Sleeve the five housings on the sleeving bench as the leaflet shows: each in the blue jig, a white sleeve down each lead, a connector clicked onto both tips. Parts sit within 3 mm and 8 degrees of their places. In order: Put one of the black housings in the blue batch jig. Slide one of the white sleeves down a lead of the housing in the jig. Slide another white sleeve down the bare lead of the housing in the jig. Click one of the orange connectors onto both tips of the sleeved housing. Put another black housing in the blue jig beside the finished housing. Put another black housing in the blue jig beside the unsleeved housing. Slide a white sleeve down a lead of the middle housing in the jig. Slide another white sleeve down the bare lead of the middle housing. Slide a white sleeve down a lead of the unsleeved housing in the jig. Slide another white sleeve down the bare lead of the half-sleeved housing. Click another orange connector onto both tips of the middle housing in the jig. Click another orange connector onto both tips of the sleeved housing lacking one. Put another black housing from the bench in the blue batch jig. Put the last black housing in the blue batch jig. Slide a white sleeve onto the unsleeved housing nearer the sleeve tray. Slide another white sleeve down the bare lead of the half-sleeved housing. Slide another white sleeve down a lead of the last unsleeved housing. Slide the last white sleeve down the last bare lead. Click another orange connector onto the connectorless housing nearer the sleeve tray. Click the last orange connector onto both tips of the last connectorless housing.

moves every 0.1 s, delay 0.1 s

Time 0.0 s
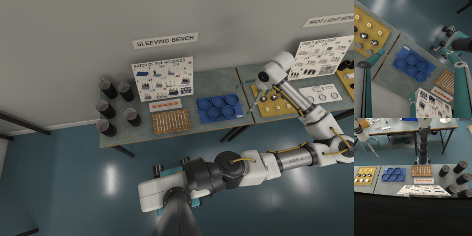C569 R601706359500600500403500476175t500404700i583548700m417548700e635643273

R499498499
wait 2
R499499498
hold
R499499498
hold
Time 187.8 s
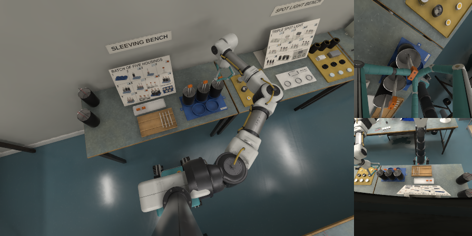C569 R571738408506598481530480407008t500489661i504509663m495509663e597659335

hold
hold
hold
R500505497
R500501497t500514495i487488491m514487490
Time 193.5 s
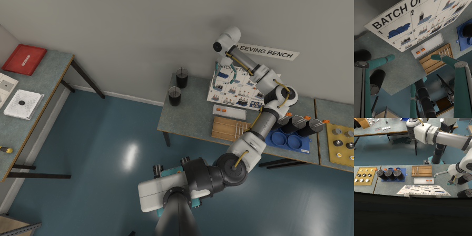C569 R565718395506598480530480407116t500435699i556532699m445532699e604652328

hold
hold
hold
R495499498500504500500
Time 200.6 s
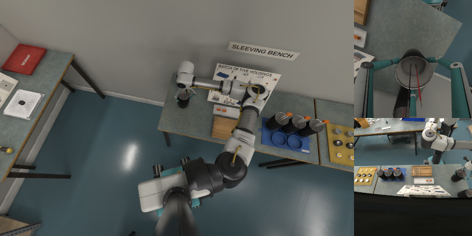C569 R512751385499600500406499533083t500454699i542524699m458525699e587667338

R570489458499505499500e563485453
R570489458499505499500e560483448
R570488458499505500500e556482443
R570488458499505500500e554481437
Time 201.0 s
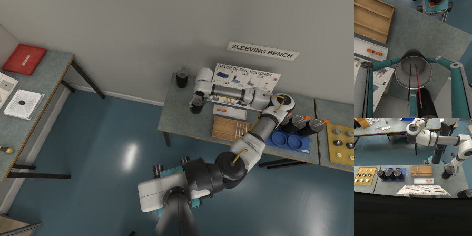C569 R535747371500600501408500539083t500454699i542524699m458525699e609663323

R570489458499505500500
R570489459499506499500
R570489459500506499500
R570488459500505499500
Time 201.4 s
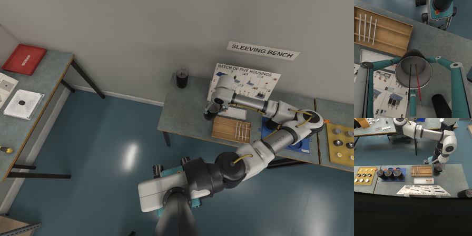C569 R559744358500600500411500545083t500454699i542524699m458525699e626656301

R570488458500505500500i471484494m529485494
R570488458499505500500
R570488459499506500500
R570489459499505499500e507480424
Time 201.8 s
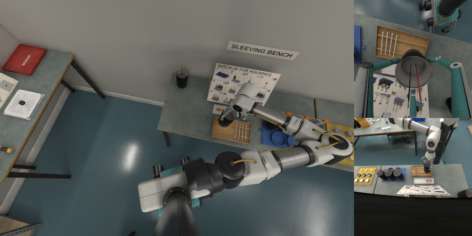C569 R583741344499600500414499550083t500454699i542524699m458525699e635649275

R570488459500505499500e501482426
R570489459500505499500e497484429
R570489459500506499500e493484433
R571491463500506500500e491488444
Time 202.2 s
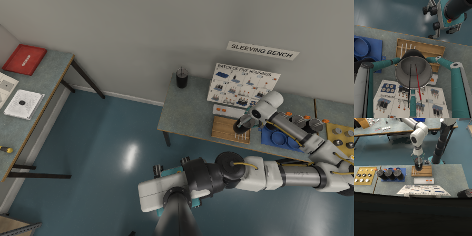C569 R607738331500600500417500555083t500454699i542524699m458525699e636642249

R573495467500505500500e490489456
R575500476500505500500i471485494e493494472
R576506483499505499500e497498488
R578509490499505499500e500502499
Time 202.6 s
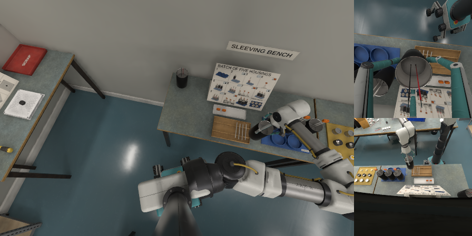C569 R632737321499600500420499560083t500454699i542525699m458525699e633638233

R578513493499505499500e503506509
R578514495500505499500e505510516
R573514496500505499500
R563514496500505498500
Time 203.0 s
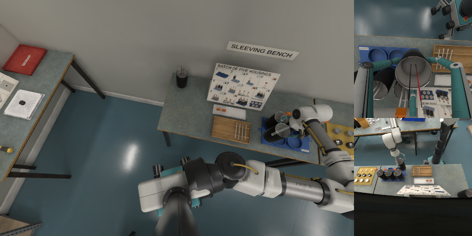C569 R658742318499600500424499565083t500454699i542525699m458525699e633639233

R548514497
R531511498
R516508499501501499500
hold
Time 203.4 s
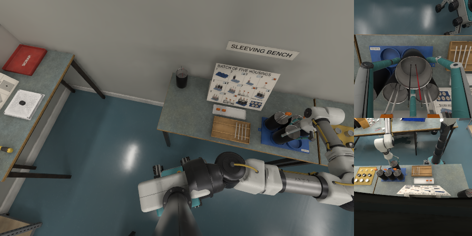C569 R674748317499600499426500568083t500454699i542525699m458525699e634642239

hold
hold
hold
hold
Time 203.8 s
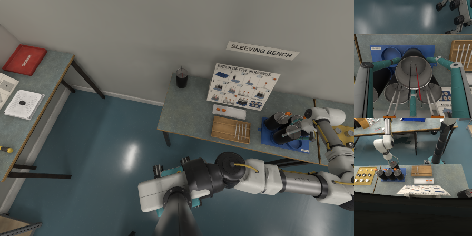C569 R675748317500600500427500568083t500454699i542525699m458525699e634642239

hold
hold
Ri470486494m530486494
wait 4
R498498500
hold
hold
R498501499
R498506499
R499514498
R499519499
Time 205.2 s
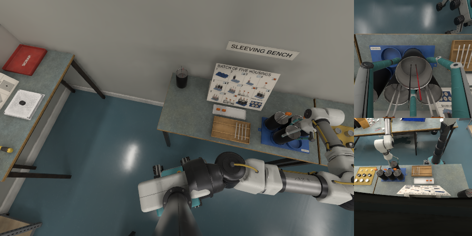C569 R675749317500600500427500568083t500454699i542525699m458525699e634642240

R499518499
R498513500
R498506499
hold
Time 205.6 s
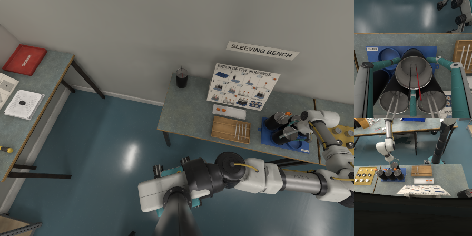C569 R675756317500600500427500568083t500454699i542525699m458525699e635643242

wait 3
R499499500t500509499i485493498m515493498
Rt500501500i500500501m500500501
Rt500499500i501500500m499500500
Rt500499500i501501500m499501500
Rt500498500i501501500m499501500
Rt500498500i502501500m498501500
Rt500490500i507504500m493504500
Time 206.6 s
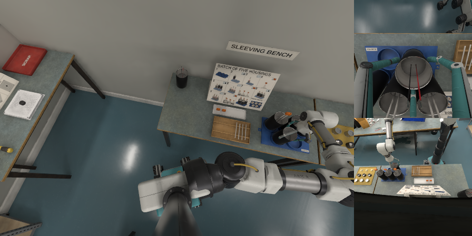C569 R675757317500600500427500568089t500451699i544526700m455527700e635643242

Rt500489501i508504500m492504500
Rm495502500
Rt500497500
hold
hold
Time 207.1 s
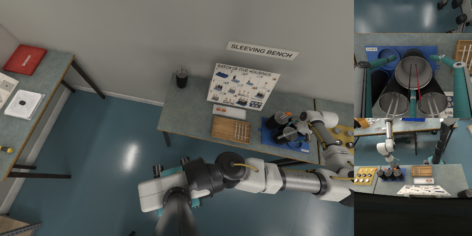C569 R675757317500600500427500568108t500440699i552530700m448530700e635643243

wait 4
R498494499e501505503
R498487499e500503499
R498474499e500500497
R499460499t500497500i503501500m497502500e499496494
R499445499500499500500t500496500i504502500m496502500e498495490
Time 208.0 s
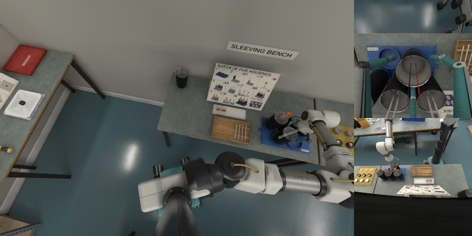C569 R675753317500600500427500568108t500440699i552530700m448530700e635643241

R498433500500498500500
R494428503500497500500
R488429506499496500500
R477442515499496500500
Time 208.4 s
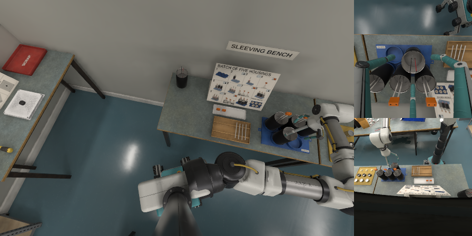C569 R675733317500600501426500567116t500436699i556532700m444532700e633640235

R464457524499495500500
R449477535499495500500e504502519
R438490542500495501500e506507527
R431499547500496501500e507510535
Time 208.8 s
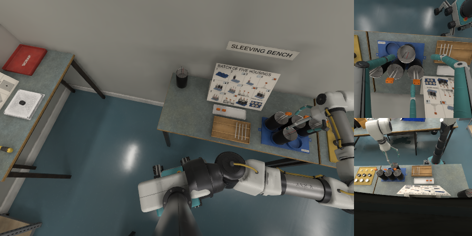C569 R665717324501600500422500563116t500436699i556532700m444532700e633637237

R429502548500496501500
R428503549500496500500
R428503549500495500500
R428503549500495500500
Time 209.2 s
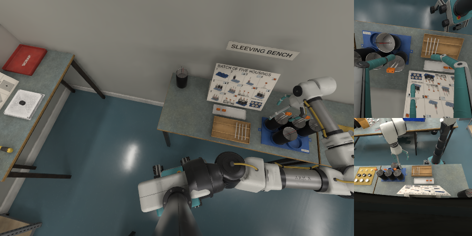C569 R642718340500600500419500559116t500436699i556532700m444532700e635640248

R428503548500495501500
R427503548500496501500
R427503548501496501500
R428503548501496500500
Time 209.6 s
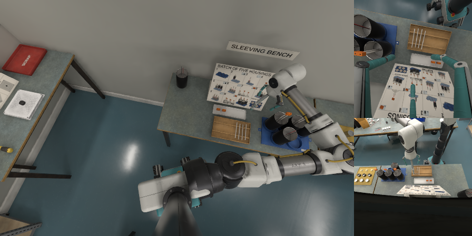C569 R618719357500600499416501554116t500436699i556532700m444532700e636644267

R428503547501495500500
R428503547500495500500
R428503547500495500500
R428503547500496500500e467517567
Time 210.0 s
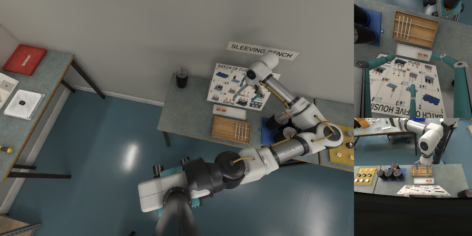C569 R595720374500600500413501550116t500436699i556532700m444532700e631651289

R428503547501496500500
R428502547501496500500
R428502547501495500500
R428502548501495501500
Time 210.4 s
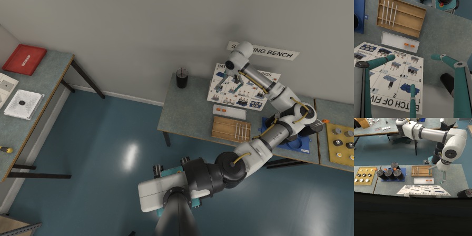C569 R571722390500600499411501545116t500436699i556532700m444532700e618656312

R428503547501495500500
R428503547501496500500
R428502547501496500500e433505546
R429502547501496500500e428499543
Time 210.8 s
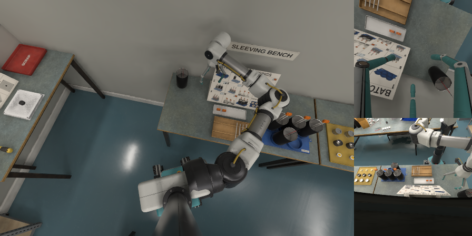C569 R547723406500600499408501540116t500436699i556532700m444532700e599660332

R429502547502495500500
R430504545502495500500
R433507543502496500500
R443515537501497500500
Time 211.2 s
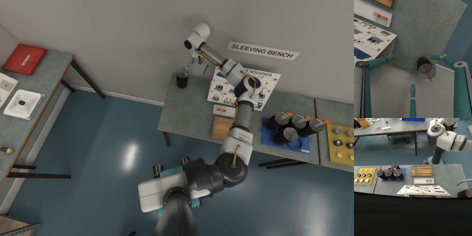C569 R524725423500600499406500535116t500436699i556532700m444532700e573660346

R455524529501497500500
R471533518
R485537509
R495533503
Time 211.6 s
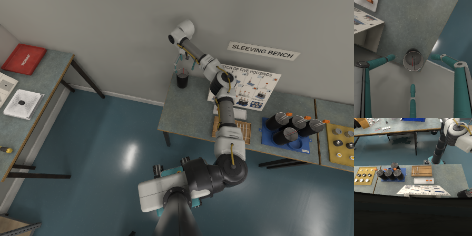C569 R508732434500600499405500532116t500436699i556532700m444532700e548660351

R499524500
R500513499
hold
R499500498
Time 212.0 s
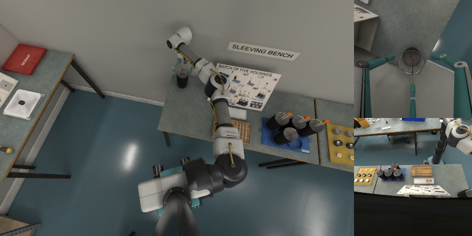C569 R507741435500600499405500532116t500436699i556532700m444532700e544665350

R499499497
hold
hold
hold
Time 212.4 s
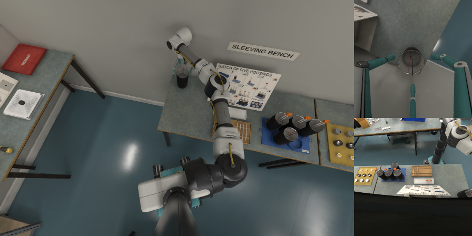C569 R506742435500600500405500532116t500436699i556532700m444532700e544665350

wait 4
R500498496
hold
hold
hold
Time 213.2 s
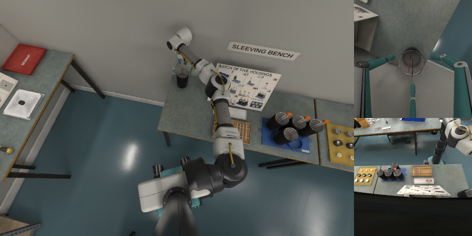C569 R507742435500600500405500532116t500436699i556532700m444532700e545665350

hold
hold
Re493507499
Re490513498
Re487518496
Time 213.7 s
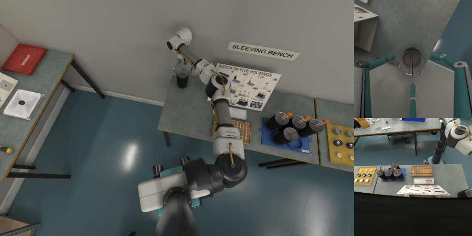C569 R506742435500600500405500532116t500436699i556532700m444532700e545666350

Re485518496
Re484517496
Re483515496
Re482513496
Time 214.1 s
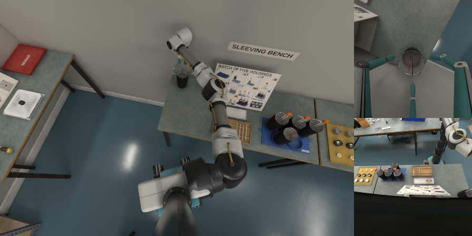C569 R506742435499600500405500532116t500436699i556532700m444532700e541672349

hold
hold
hold
hold
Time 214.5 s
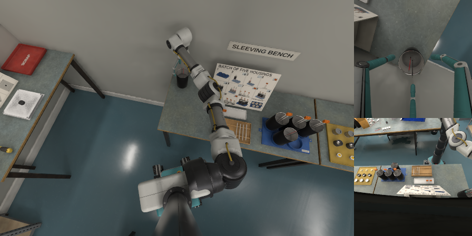C569 R507742435500600500405500532116t500436699i556532700m444532700e538676348

R502506497
R504515496t500503500i498499500m502499500
R505530496t500505500i496498500m504498500
R504540496t500505500
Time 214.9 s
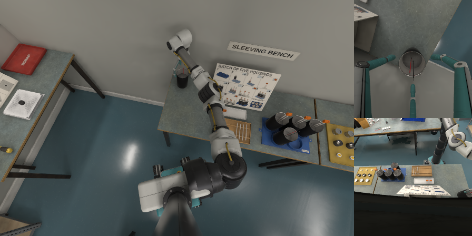C569 R507745435500600500405500532113t500438699i555532700m445531700e538677348

R502539496i496498500m504498500
R500528497t500506500i493496500m507496500
R499515498t500501500i499499500m501499500
Rt500499500
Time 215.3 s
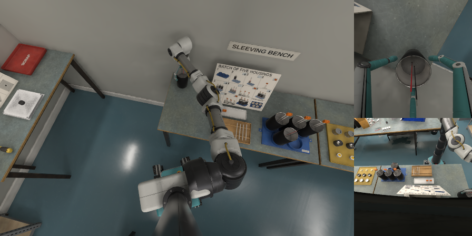C569 R508757434500600499405500532099t500444699i548528700m452528700e537681346

hold
Rt500503500i497499500m503499500
Rt500505500i496498500m504498500
Rt500505500i496498500m504498500
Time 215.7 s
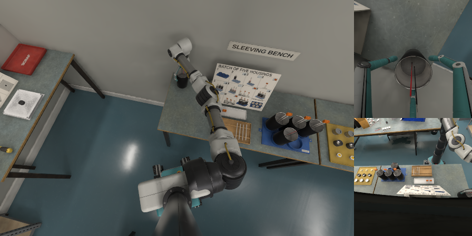C569 R508758435500600500405500532099t500444699i549528700m451528700e536682346

Rt500505500i496497500m504498500
Rt500505500i496497500m504498500
Rt500505500i496497500m504498500
Rt500505500i496498500m504497500
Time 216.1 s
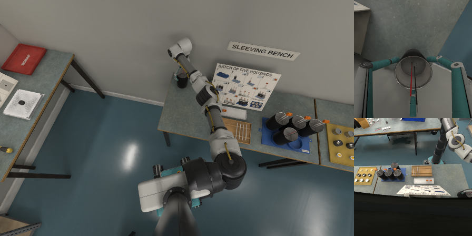C569 R508758435500600500405500532087t500451699i544525700m456525700e536682346

Rt500501500i500500499m504497500
Rt500507499i490495499m509495499
Rt500516498i480488497m519489497
Rt500523496i471483494m528484494
Ri472484495
Ri472484495
Rt500520497
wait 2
R499494497
R499489497
R499480495
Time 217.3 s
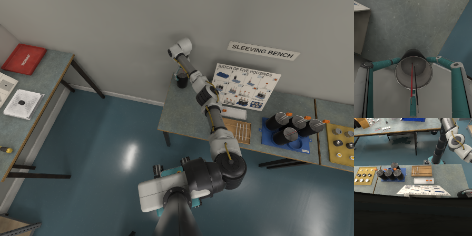C569 R508758434500600500405500532083t500454699i543525699m458524699e536682346

R499472491
R499467481
R498468468
R497476452
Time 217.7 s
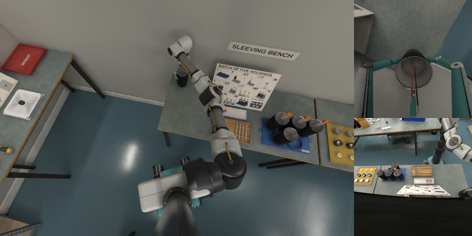C569 R508751432500600500405500532083t500454699i543525699m458524699e541683346

R496485439e548531481
R496492430e556521481
R495495427e562504484
R495497429e558492488
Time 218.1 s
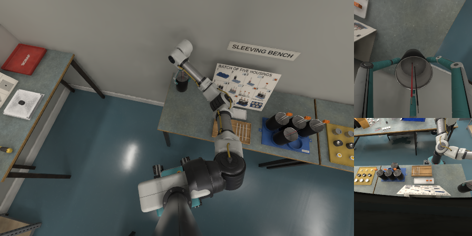C569 R507745415500600501405500532083t500454699i543525699m458524699e558693340

R495499436e549486491
R496500451e535485494
R497500466e522489496
R498500481i472484495m528485494e511494498
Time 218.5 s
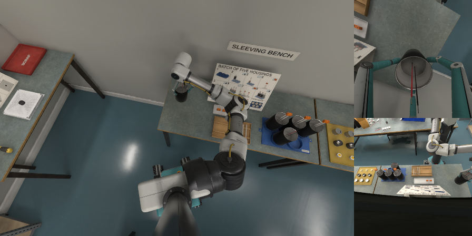C569 R505745394500600501405500532083t500454699i543525699m458524699e575690336

R498499491
hold
hold
hold
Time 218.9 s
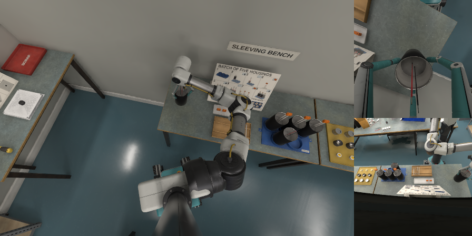C569 R505745389500600500405500532083t500454699i543525699m459525699e578689336

hold
hold
R499498500
hold
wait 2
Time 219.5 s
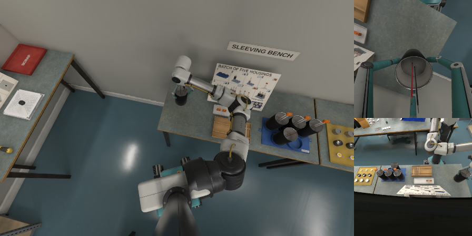C569 R505746390500600500405500532083t500454699i543525699m459525699e577689336

hold
B499499497
B498496489
B495491477
